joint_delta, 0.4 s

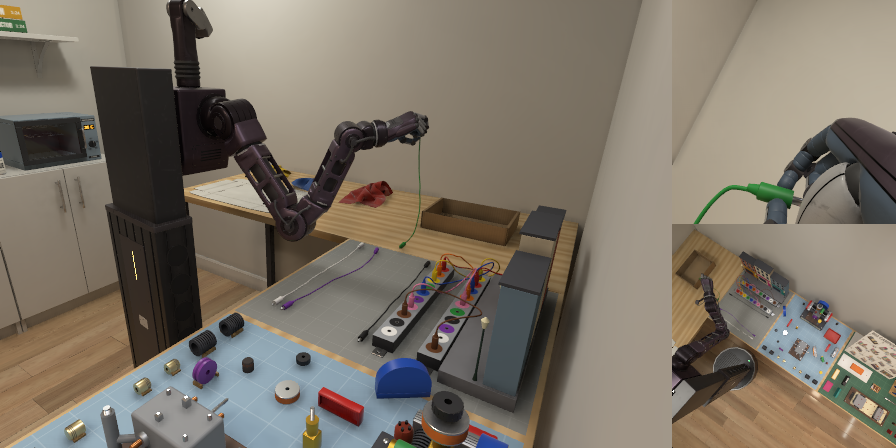R joints 7 31 66 126 34 -61 11, 345 -568 348, 79 -39 -48, 23 -53 82, 2, tips 16 28 91, 16 48 92, 5 38 53, -8 36 47, -18 35 43. Torso joints 662. Base. Camera -612 -1045 490, 74 58 -35, 63 -78 3

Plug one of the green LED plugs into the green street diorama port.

R430439598551516431513498t501506497i501495497m500500500r500500500l500500500 B500500500
